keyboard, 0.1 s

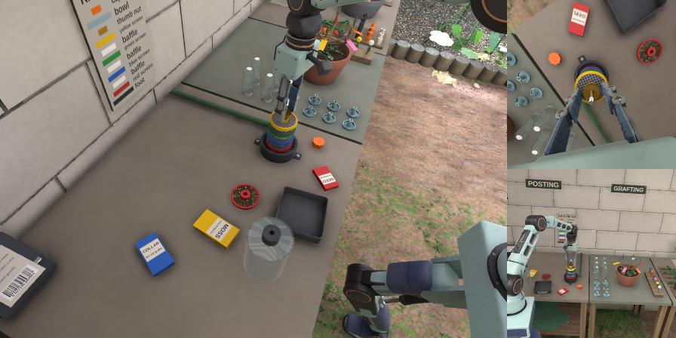R 126 506 617, 0 100 -1, -59 0 -81, 44. Base. Camera 666, 6 78 63, 100 -8 0

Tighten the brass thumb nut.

> q11 z2
